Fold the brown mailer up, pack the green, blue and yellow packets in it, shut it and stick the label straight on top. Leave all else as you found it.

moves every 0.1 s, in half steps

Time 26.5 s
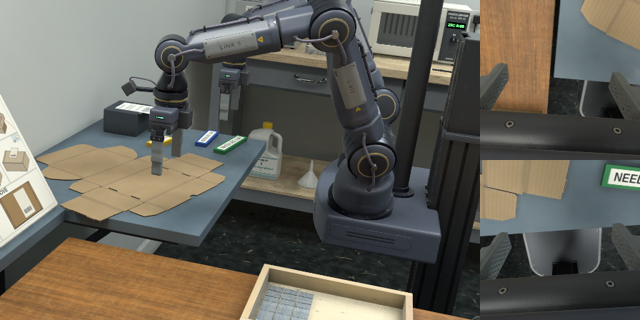C520 R501620668500600500524500597110e566539706 L469620562500600500524500597110e544540566

R502498501 L502498501
B503503498
B510512493
B521523486
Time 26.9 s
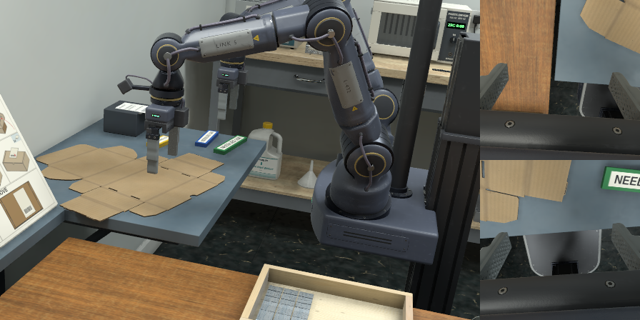C520 R498620668500600500525500597110e564539705 L465620562500600500525500597110e542540565

B530533480
B536540476
B539543475
R504498500 B539543474
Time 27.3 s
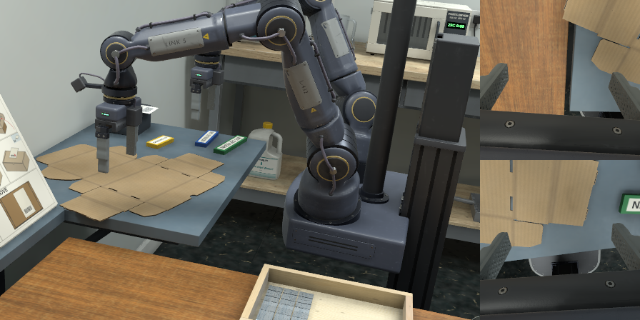C520 R481620662500600500532500595110e551539696 L440620559500600500532500595110e519540558

B536538476
B528531481
B518520488
B508510494
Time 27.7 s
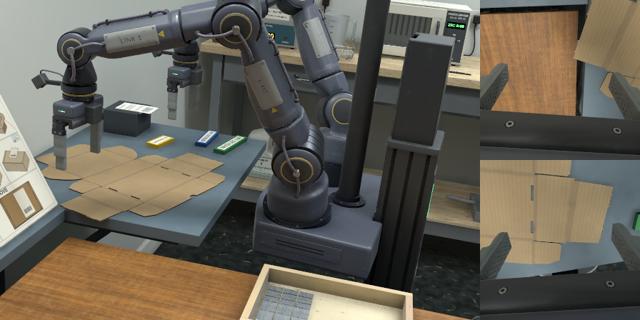C520 R469620660500600500536500593110e539539689 L423620559500600500536500593110e500540553

hold
hold
hold
hold
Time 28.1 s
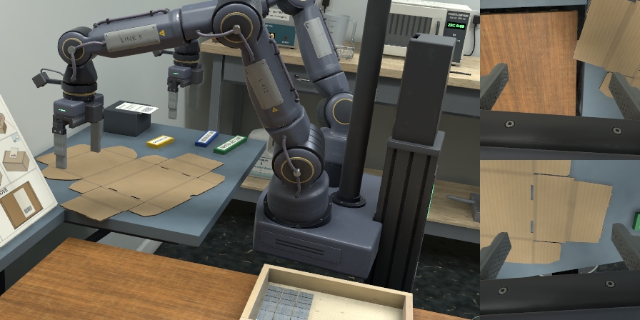C520 R469620660500600500537500593110e539539689 L424620559500600500536500593110e499540553

hold
hold
hold
R478506486500466500500 L534502532499526502493
R452516471500428500500 L567508564499552502487
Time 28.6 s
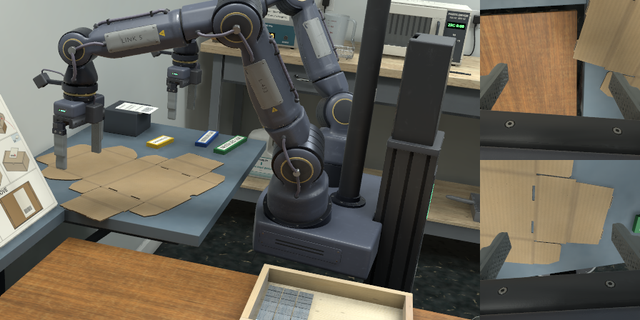C520 R467621659500600500528500596110e537540688 L426621561500600500543500590110e501539553

R436522463502404501500 L587510584499572502500
R431524460501392503496 L597512591501584503480
R430524457502388501500 L604512598501594503500
R432522458502392501495 L607512600499596502493
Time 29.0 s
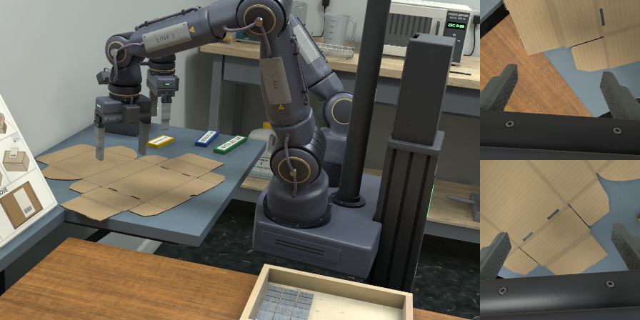C520 R453626650500600501454499589106e521550685 L445624580498600500586502551090e513534551

R440520464499406502500 L606512599498596503500
R452516471499426502500 L604512598501594503494
R473508483501456503500 L602512595501590503500
L592512587499578502493
